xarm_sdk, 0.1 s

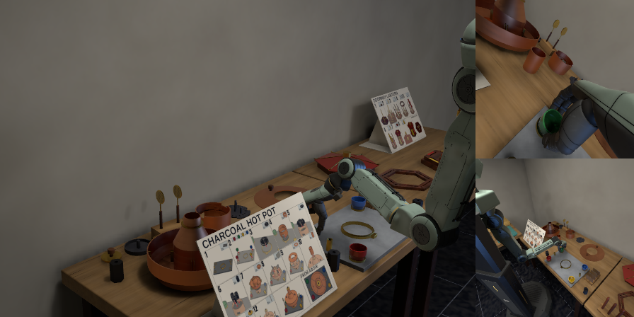R 440 -370 56, 0 -2 -100, 93 -36 0, 47, tips 19 21 148, 31 88 150, 8 87 150, -14 52 68. Base. Camera 535 1250 872, 9 -94 -34, -99 -10 2
arm.set_servo_cartesian([439.8, -369.7, 55.7, 179.9, 1.0, 68.8])
arm.set_gripper_position(348)
arm.move_thumb(19.2, 21.3, 148.5)
arm.move_index(31.2, 88.1, 149.9)
arm.move_middle(8.3, 86.9, 150.2)
arm.move_ring(-13.7, 52.0, 67.6)
base.move(0.0, 0.0, 0.0)

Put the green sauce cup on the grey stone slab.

arm.set_servo_cartesian([439.8, -369.7, 53.9, 179.8, 1.0, 68.8])
arm.set_gripper_position(239)
arm.move_thumb(20.4, 34.1, 146.7)
arm.move_index(29.6, 81.7, 148.9)
arm.move_middle(8.2, 80.3, 148.6)
arm.move_ring(-13.7, 52.1, 67.7)
base.move(0.1, 0.0, 0.0)
